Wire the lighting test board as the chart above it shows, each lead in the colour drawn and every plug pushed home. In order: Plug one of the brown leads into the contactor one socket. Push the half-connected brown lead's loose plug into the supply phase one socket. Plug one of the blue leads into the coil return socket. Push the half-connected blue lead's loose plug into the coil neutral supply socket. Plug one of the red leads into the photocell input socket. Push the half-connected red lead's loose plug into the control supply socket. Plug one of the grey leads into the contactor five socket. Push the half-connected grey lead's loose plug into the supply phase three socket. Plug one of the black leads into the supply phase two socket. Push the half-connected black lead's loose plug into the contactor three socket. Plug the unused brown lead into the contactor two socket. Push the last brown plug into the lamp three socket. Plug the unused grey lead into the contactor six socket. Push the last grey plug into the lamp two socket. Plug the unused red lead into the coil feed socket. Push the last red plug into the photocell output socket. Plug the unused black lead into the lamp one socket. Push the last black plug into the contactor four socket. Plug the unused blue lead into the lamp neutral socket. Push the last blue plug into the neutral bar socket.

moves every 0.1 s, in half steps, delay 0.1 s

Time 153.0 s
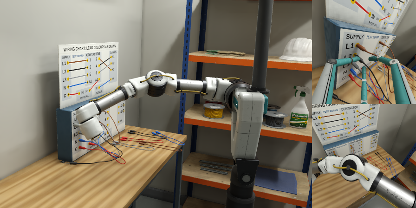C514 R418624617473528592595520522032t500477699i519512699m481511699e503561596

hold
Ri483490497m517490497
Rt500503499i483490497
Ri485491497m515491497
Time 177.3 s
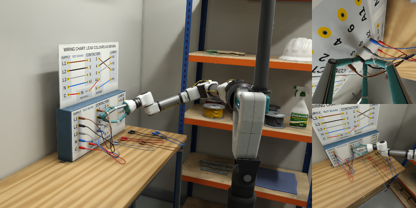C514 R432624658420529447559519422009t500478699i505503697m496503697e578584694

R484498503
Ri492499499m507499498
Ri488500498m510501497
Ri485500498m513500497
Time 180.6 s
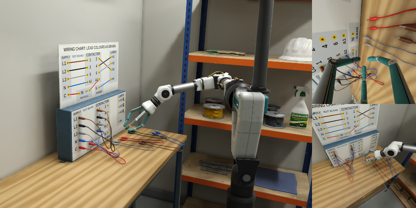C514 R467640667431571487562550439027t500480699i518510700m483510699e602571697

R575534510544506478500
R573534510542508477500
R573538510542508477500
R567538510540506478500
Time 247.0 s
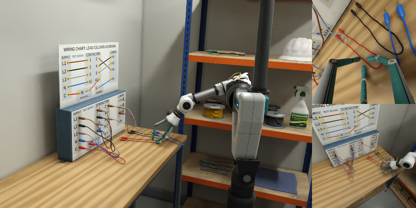C514 R507666687442582502582558497017t500480700i512505699m488506699e630570692

Ri486493491m514493491
hold
hold
hold
hold
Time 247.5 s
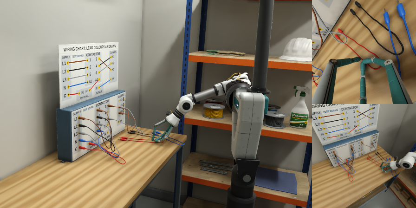C514 R507666688443582502582557497006t500480700i504498694m496498694e630570692

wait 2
R511496470499508496500
R520494446500516489500
R528492423498524487500
R527490414499528485500
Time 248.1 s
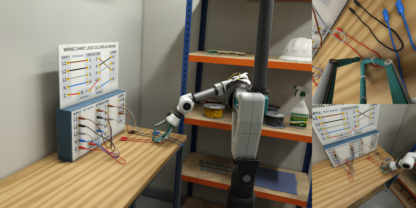C514 R508666684444583503583556494006t500480700i504498694m496498694e630570692

R525492409499528485500
R516492404497528486500
R507494398496532488500
R496494394495538490500
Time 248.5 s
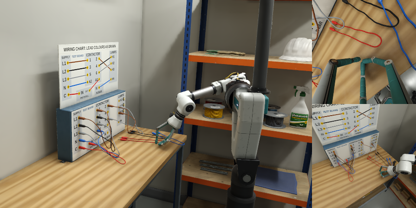C514 R513666669453588511585548479006t500480700i504498694m496498694e622570695

R486496388497540490500
R478496385496540492500
R477498383496540492500
R478498381495540492500e313506487
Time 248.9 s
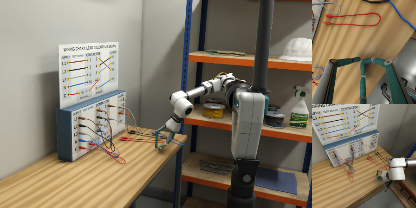C514 R511665652461590518581543460006t500480700i504498694m496498694e597572697

R478498381495538492500
R476496380496538492500
R475496382496538492500
R477496383496538494500e336514431
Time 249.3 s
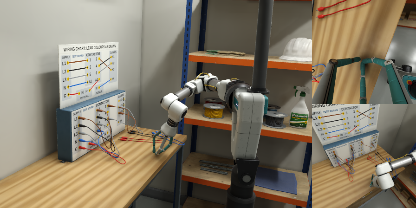C514 R508666636468592522574539444006t500480700i504498694m496498694e572573693

R480498391496534494500
R483498406496530494500
R489498436497520497500
R494498464
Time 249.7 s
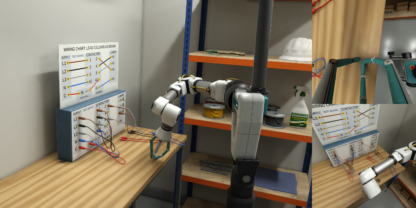C514 R505666617477594526561535429006t500480700i504498694m496498694e543576679

hold
hold
hold
hold
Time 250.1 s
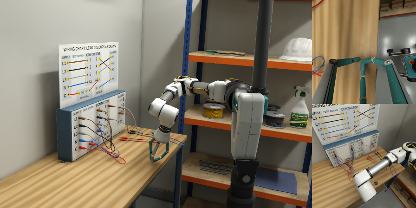C514 R504666614478594526559534427006t500480700i504498694m496498694e542577678

hold
hold
R501500498
hold
hold
R503498499
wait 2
R511480523i513512506m487512506
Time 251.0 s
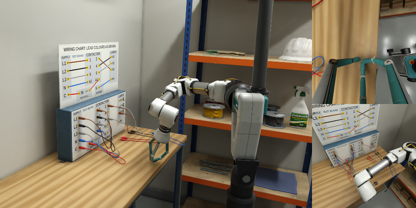C514 R504666614478594526559534427006t500480700i504498694m496498694e542577678

R517464547i514512506m486512506
R521460571499490497500i513510505
R518470585499478497500
R513484598498468495500i501501500m499501500e645474568
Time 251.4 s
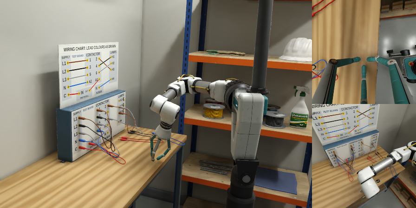C514 R506662620478594526560534428025t500480700i517509699m484509699e549575683

R508490607498460495500
R506494613498456493500
R505494615498454495500
R504496617498454493500
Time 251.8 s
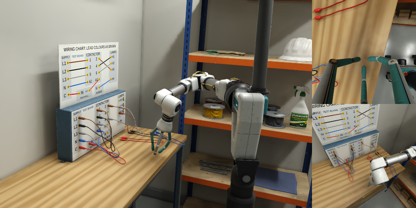C514 R507660637477595520574531441027t500480700i518510700m483510699e573571694

R502496618498454495500
R502496616496454494500
R502496616496452494500
R504494617498452493500
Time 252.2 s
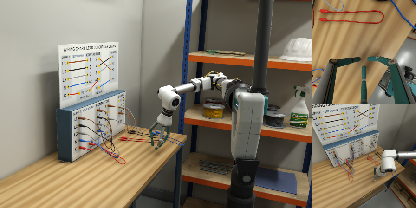C514 R507660655476596512588526461027t500480700i518510700m483510699e595571697

R502496616498454493500
R502498610498456495500
R501502601498460495500
R503512584499472497500
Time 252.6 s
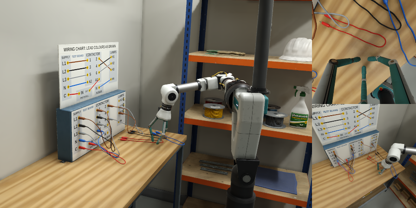C514 R508660674479598504596522484027t500480700i518510700m483510699e606571697

R506522566
R505532544
R505534527
R502526511
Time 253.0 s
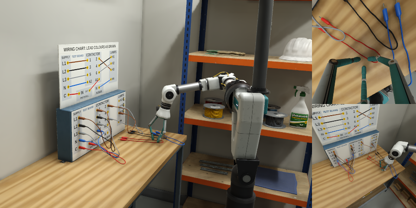C514 R508664687480598500598520496027t500480700i518510700m483510699e609571697

R501514503
R501508498
hold
R501508498500498500500
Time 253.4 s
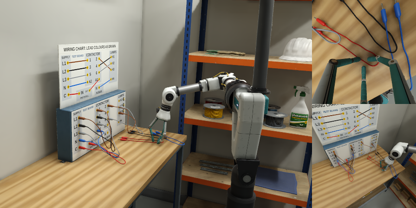C514 R508666688479598500598521496026t500480700i517509699m482509699e609571697

Rm501501501
Ri501501502
Rm501502502
hold
Ri502501502
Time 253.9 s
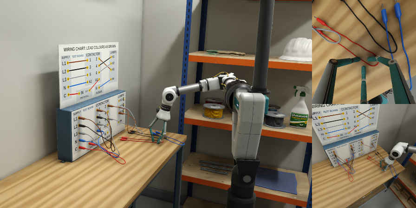C514 R508666688479598500598521497026t500480700i517509699m483509699e609571697

Ri477487491m524488491
hold
Ri483490493m516491493
Ri489496495m511496495
hold
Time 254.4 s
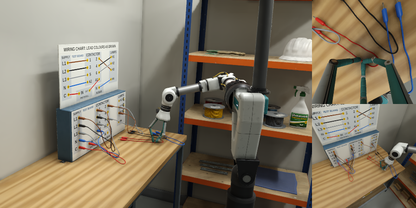C514 R508667688479598500598521497005t500482699i504499694m496499695e609571697

hold
hold
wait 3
R509502486501504498500
R515502476501508498500
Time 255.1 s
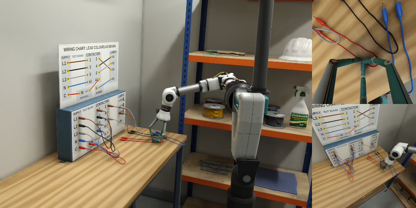C514 R508667688479598500598521497005t500482699i504498694m496499694e609571697

R522502457500514500500
R526502441500518500500
R528502429501520498500
R528502423501522498500
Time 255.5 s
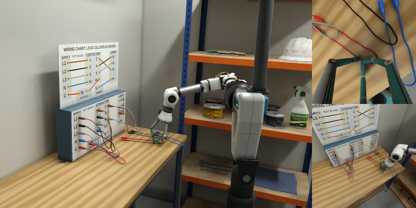C514 R511667681478598502597522488007t500478700i504498694m496499694e611571697

R524502417499522497500
R519502413499524497500
R511502406499528497500
R502502403499532497500
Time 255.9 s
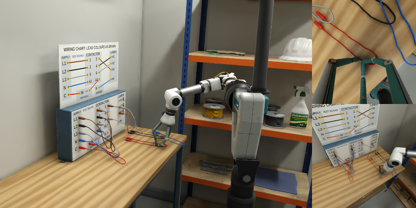C514 R514667669479598505594521475007t500478700i504498694m496499694e608571697

R493502397499534497500
R485502395499534497500
R482502391499532497500e398504499
R480502391500532500500e389500494
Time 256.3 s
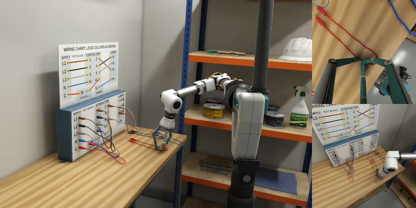C514 R512667653481598509588521457007t500479700i504498694m496499694e595573697

R480502391500532500500
R480502392500532500500
R482502393499532497500
R482502393499532497500
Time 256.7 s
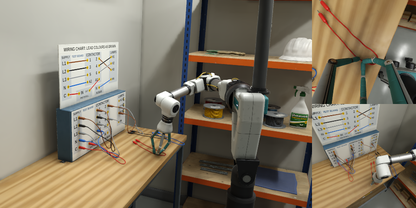C514 R510667639482598512580522444007t500478700i504498694m496499694e580572695

R480502392499532497500
R480502392498532499500e380510450
R482502398498530499500e390508447
R482502408498526499500
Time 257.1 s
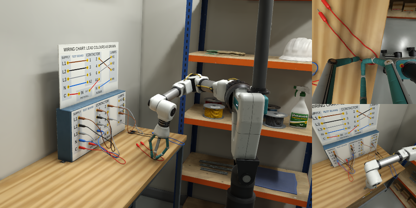C514 R506667623485598515569521431008t500477700i504498694m496499694e559574689

R490502435498518499500
R495502460
hold
hold
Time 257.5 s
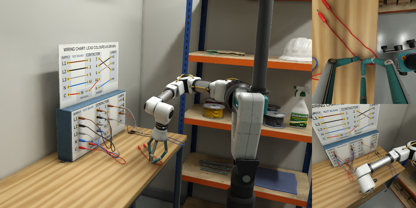C514 R504667614486598516562521424008t500476700i504498694m496499694e546575681

hold
R501484496i513512505m487511505
R501466498502500501500t500505499
R494452511512502509500t500505499i512510505
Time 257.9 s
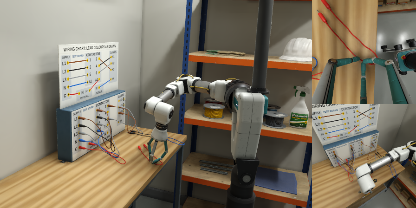C514 R504666613487598516562521424013t500479700i508504696m492504696e546575681

R489448524524506517500t500501500
R484454543532512522500t500499500
R483462558534516523500
R483472570536518524500
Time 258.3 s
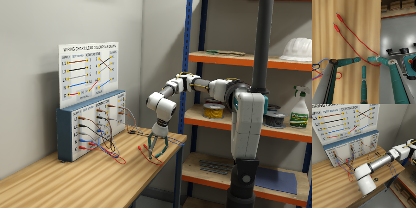C514 R502659619479594528556535425026t500481699i517510700m483510699e544572680

R486482580534520523500e502488501
R483488592527524519500
R477490602520526514500
R476490617512528507500
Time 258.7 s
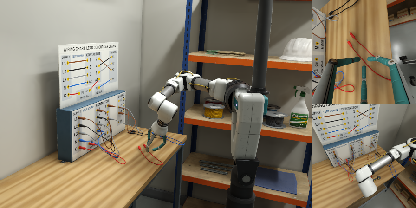C514 R498655633473584546542554427026t500480699i517510700m483510699e544570680

R476490623506528502500
R478494613502526501500
R481500593502520501500e554498528
R489502560502512501500e532494516
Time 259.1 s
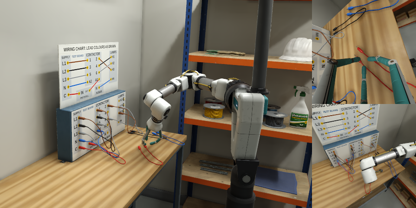C514 R495654653479582553530557423026t500480699i517510700m483510699e554569686

R493502530e516494508
R498500510e512502507
Re509502505
hold
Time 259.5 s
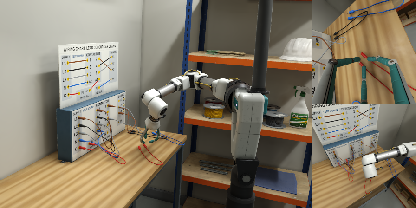C514 R493655659481582554527557423026t500480699i517510700m483510699e558569688

hold
hold
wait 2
R498514516500502500500
R493528536500504500500
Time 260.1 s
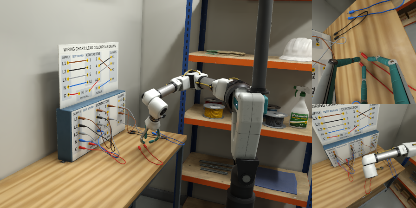C514 R493655659481582554527557423026t500480699i517510700m483510699e558569688

R494542547500506500500
R493546542
R497544526
R498540512
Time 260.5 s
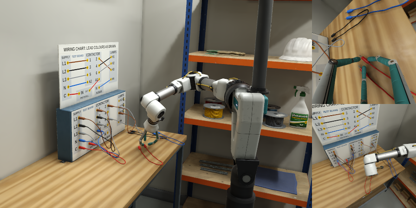C514 R492663667483582554525557422026t500480699i517510700m483510699e560571689

R501526504
hold
hold
Ri501504501m499503501
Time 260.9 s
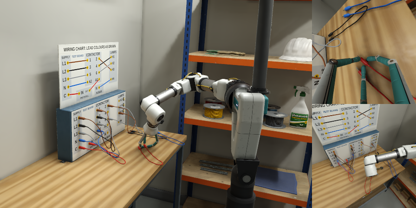C514 R492666667483582554525557422024t500480699i517507699m484507698e560573689

hold
Ri501505501m499504502
R502504501i476489490m524489490
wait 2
Ri483498494m516497494
